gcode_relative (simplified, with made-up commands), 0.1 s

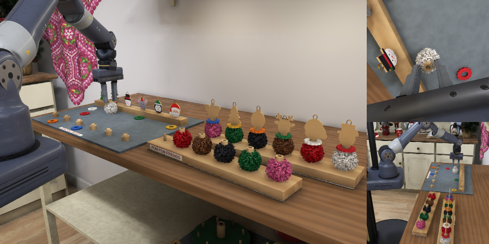R 631 137 68, -1 0 -100, -94 34 1, 30. Base. Camera -386 -686 348, 86 42 -29, 43 -90 -3

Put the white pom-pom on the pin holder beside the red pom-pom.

G91 G1 X0.0 Y-0.3 Z-0.6
